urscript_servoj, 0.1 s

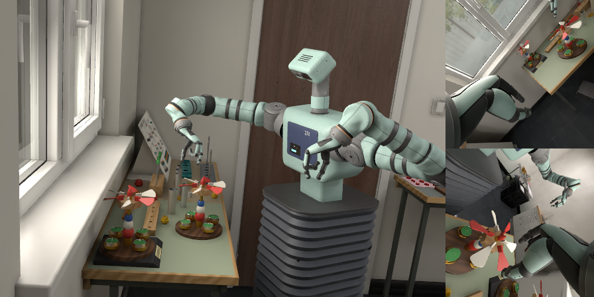R joints 82 64 -65 96 149 -74 -59, 494 -116 251, 22 21 -95, -43 90 10, 40, tips 13 4 105, 13 75 106, 5 37 62. L joints -24 87 61 126 133 -93 33, 340 379 342, 1 0 -100, -90 43 -1, 7, tips 13 -25 105, 13 -54 106, 5 -37 62. Torso joints 240. Base. Camera 1144 1347 689, -46 -86 -23, -89 45 9
servoj([1.4325, 1.1206, -1.1273, 1.6763, 2.5976, -1.2884, -1.0262]) # right
rq_move(130) # right
set_thumb([0.013, 0.004, 0.105]) # right
set_index([0.013, 0.075, 0.106]) # right
set_middle([0.005, 0.037, 0.062]) # right
servoj([-0.4158, 1.5161, 1.0621, 2.1914, 2.3174, -1.6207, 0.5768]) # left
rq_move(232) # left
set_thumb([0.013, -0.025, 0.105]) # left
set_index([0.013, -0.054, 0.106]) # left
set_middle([0.005, -0.037, 0.062]) # left
set_torso([0.240])
set_base([0.000, 0.000, 0.0000])

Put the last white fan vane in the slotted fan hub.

servoj([1.4280, 1.2127, -1.1525, 1.7284, 2.5464, -1.2097, -0.9334]) # right
rq_move(129) # right
set_thumb([0.013, 0.003, 0.105]) # right
set_index([0.013, 0.076, 0.106]) # right
servoj([-0.4158, 1.5162, 1.0600, 2.1918, 2.3152, -1.6194, 0.5761]) # left
rq_move(233) # left
set_index([0.012, -0.054, 0.106]) # left
set_base([0.000, 0.000, 0.0003])
